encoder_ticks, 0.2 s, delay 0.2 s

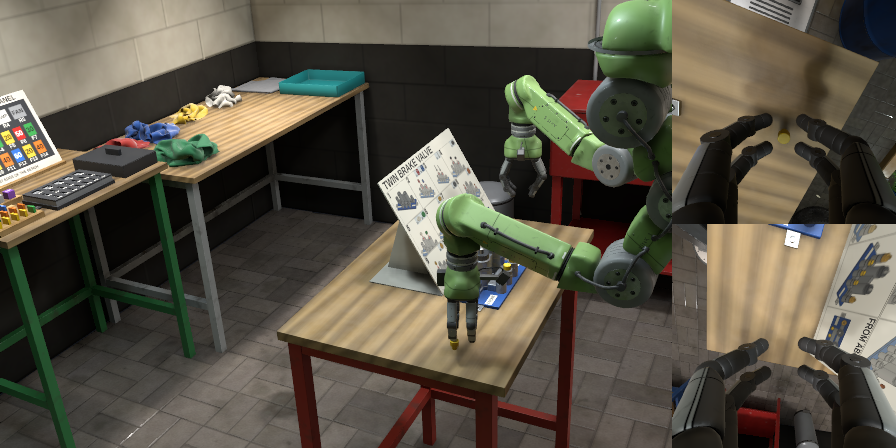R joints 26 -19 63 72 111 158 71, 420 -362 128, 0 0 -100, 97 25 0, 32, tips 18 -24 146, 18 24 146, -18 24 147, -18 -24 146. L joints 0 -33 47 95 127 139 54, 366 198 47, 0 0 -100, -30 95 0, 25, tips 18 21 146, 18 -21 146, -18 -21 146, -18 21 146. Torso joints 805. Base. Camera -116 1402 882, 49 -77 -41, -86 -50 -9
2342,1829,2768,2871,3312,3847,2851,32,18,-24,146,18,24,146,-18,24,147,-18,-24,146,2052,1671,2582,3125,3493,3629,2663,25,18,21,146,18,-21,146,-18,-21,146,-18,21,146,805,0,0,2048

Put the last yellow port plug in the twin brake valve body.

2342,1829,2768,2871,3312,3847,2851,32,18,-24,146,18,24,146,-18,24,147,-18,-24,146,2053,1696,2524,3123,3538,3564,2707,17,18,16,146,18,-17,146,-18,-16,146,-18,17,146,805,0,0,2048
